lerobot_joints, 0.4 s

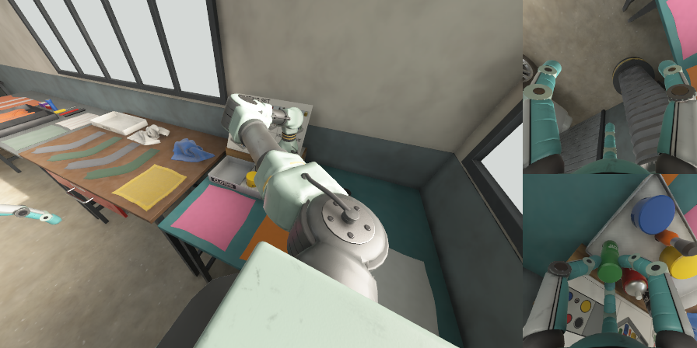R joints 96 32 111 77 56 80 32, 293 -696 131, 0 0 -100, 95 32 0, 29, tips 0 -22 146, 19 11 146, -19 11 146. L joints 106 14 -92 75 -115 118 -68, 550 46 348, 0 0 -100, 0 -100 0, 142, tips 0 82 147, 71 -41 147, -71 -41 147. Torso joints 442. Base. Head -60 42. Camera 69 -75 665, 37 -64 -67, -87 -50 0
{"right_j1.pos": 96.4, "right_j2.pos": 32.4, "right_j3.pos": 110.7, "right_j4.pos": 77.2, "right_j5.pos": 56.0, "right_j6.pos": 80.1, "right_j7.pos": 31.9, "right_grip.pos": 20, "right_thumb_x.pos": 0.0, "right_thumb_y.pos": -22.4, "right_thumb_z.pos": 146.0, "right_index_x.pos": 19.2, "right_index_y.pos": 10.9, "right_index_z.pos": 146.2, "right_middle_x.pos": -19.4, "right_middle_y.pos": 11.1, "right_middle_z.pos": 145.8, "left_j1.pos": 106.4, "left_j2.pos": 14.2, "left_j3.pos": -91.7, "left_j4.pos": 75.2, "left_j5.pos": -115.3, "left_j6.pos": 118.4, "left_j7.pos": -68.2, "left_grip.pos": 100, "left_thumb_x.pos": 0.0, "left_thumb_y.pos": 82.0, "left_thumb_z.pos": 146.6, "left_index_x.pos": 71.1, "left_index_y.pos": -41.0, "left_index_z.pos": 146.5, "left_middle_x.pos": -71.1, "left_middle_y.pos": -41.0, "left_middle_z.pos": 146.5, "t1.pos": 442.4, "forward.pos": 0.0, "left.pos": 0.0, "turn_left.pos": 0.0, "pan.pos": -60.0, "tilt.pos": 41.9}

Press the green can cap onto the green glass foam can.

{"right_j1.pos": 95.9, "right_j2.pos": 32.5, "right_j3.pos": 111.1, "right_j4.pos": 77.0, "right_j5.pos": 56.5, "right_j6.pos": 79.9, "right_j7.pos": 31.9, "right_grip.pos": 10, "right_thumb_x.pos": 0.0, "right_thumb_y.pos": -12.2, "right_thumb_z.pos": 141.9, "right_index_x.pos": 5.7, "right_index_y.pos": 2.9, "right_index_z.pos": 139.9, "right_middle_x.pos": -6.5, "right_middle_y.pos": 3.8, "right_middle_z.pos": 139.7, "left_j1.pos": 106.4, "left_j2.pos": 14.2, "left_j3.pos": -91.7, "left_j4.pos": 75.2, "left_j5.pos": -115.3, "left_j6.pos": 118.4, "left_j7.pos": -68.2, "left_grip.pos": 100, "left_thumb_x.pos": 0.0, "left_thumb_y.pos": 82.0, "left_thumb_z.pos": 146.6, "left_index_x.pos": 71.1, "left_index_y.pos": -41.0, "left_index_z.pos": 146.5, "left_middle_x.pos": -71.1, "left_middle_y.pos": -41.0, "left_middle_z.pos": 146.5, "t1.pos": 442.5, "forward.pos": 0.0, "left.pos": 0.0, "turn_left.pos": 0.0, "pan.pos": -60.0, "tilt.pos": 41.9}
